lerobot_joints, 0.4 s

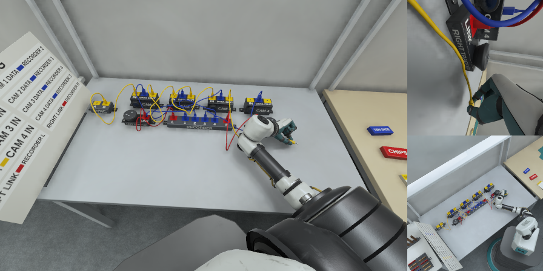R joints -2 34 96 -28 -99 30, 286 -572 816, -62 -52 -59, 64 -77 0, 1, tips 16 35 125, 16 57 126, 7 45 63, -10 43 56, -22 41 51. Torso joints 310. Base. Head -29 50. Camera 88 -42 1402, 52 -31 -80, -48 -88 3
{"j1.pos": -2.5, "j2.pos": 33.5, "j3.pos": 95.6, "j4.pos": -28.5, "j5.pos": -98.5, "j6.pos": 29.6, "grip.pos": 1, "thumb_x.pos": 16.5, "thumb_y.pos": 35.0, "thumb_z.pos": 124.5, "index_x.pos": 15.8, "index_y.pos": 56.8, "index_z.pos": 126.4, "middle_x.pos": 6.6, "middle_y.pos": 45.1, "middle_z.pos": 63.2, "ring_x.pos": -10.1, "ring_y.pos": 43.2, "ring_z.pos": 56.0, "little_x.pos": -21.9, "little_y.pos": 41.5, "little_z.pos": 51.3, "t1.pos": 310.3, "forward.pos": 0.0, "left.pos": 0.0, "turn_left.pos": 0.0, "pan.pos": -28.6, "tilt.pos": 49.7}

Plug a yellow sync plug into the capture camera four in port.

{"j1.pos": -1.8, "j2.pos": 38.2, "j3.pos": 100.3, "j4.pos": -20.8, "j5.pos": -102.7, "j6.pos": 27.5, "grip.pos": 0, "thumb_x.pos": 17.4, "thumb_y.pos": 44.1, "thumb_z.pos": 122.0, "index_x.pos": 17.3, "index_y.pos": 46.8, "index_z.pos": 123.3, "middle_x.pos": 6.6, "middle_y.pos": 45.2, "middle_z.pos": 63.8, "ring_x.pos": -10.2, "ring_y.pos": 43.5, "ring_z.pos": 55.8, "little_x.pos": -21.3, "little_y.pos": 40.7, "little_z.pos": 51.9, "t1.pos": 310.3, "forward.pos": 0.1, "left.pos": 0.0, "turn_left.pos": 0.0, "pan.pos": -28.6, "tilt.pos": 49.7}
